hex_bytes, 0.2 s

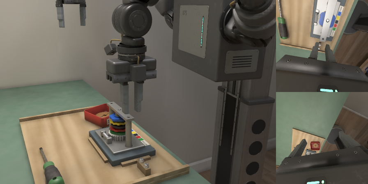R -256 70 1119, 0 100 0, 49 0 87, 110. L -15 240 636, 0 100 1, 89 0 45, 22. Camera 1239, 0 30 95, 100 0 0

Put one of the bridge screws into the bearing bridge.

80080180080080080000068B803970800800800CBA
